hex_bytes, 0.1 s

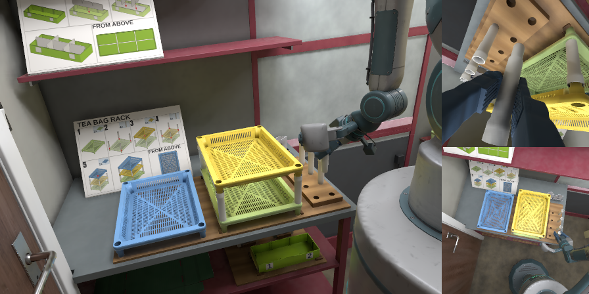R 257 423 797, -39 74 54, -81 1 -59, 19. Base. Camera 612, -4 42 90, 100 10 0

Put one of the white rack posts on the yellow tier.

7408CD7827D58377CAFF7800800800
